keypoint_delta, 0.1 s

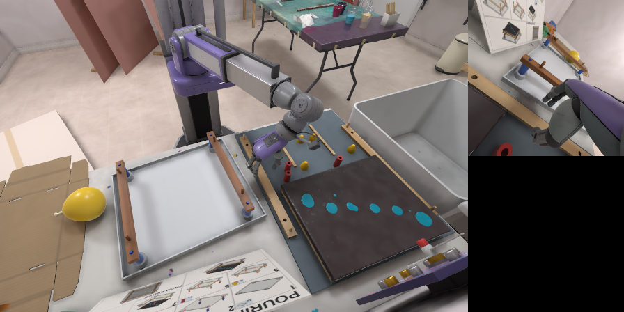R 80 570 423, 0 100 0, -95 -1 -31, 53, tips 15 14 122, 23 82 123, 6 82 123, -9 31 79, -18 32 70. Base. Camera 639, -2 76 64, 100 3 0

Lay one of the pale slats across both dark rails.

R500507500495500499504500501t500502500i500495500m500497500r500500499l500500501 B500500500
